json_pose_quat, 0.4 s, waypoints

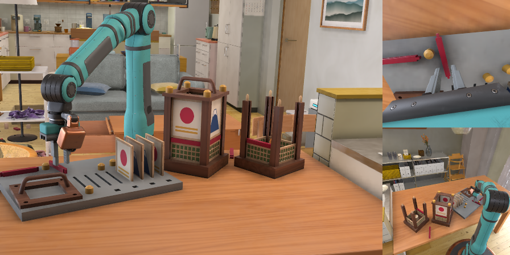R 413 -390 59, 0 0 -100, -24 97 0, 25. Camera 1846 -696 519, -86 45 -24, 46 89 3
{"arm": {"position": [0.413, -0.390, 0.059], "rotation": [0.001, -0.123, 0.992, 0.000], "gripper": 0.025}}

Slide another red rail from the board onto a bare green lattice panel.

{"arm": {"position": [0.414, -0.390, 0.044], "rotation": [0.001, -0.119, 0.993, 0.000]}}
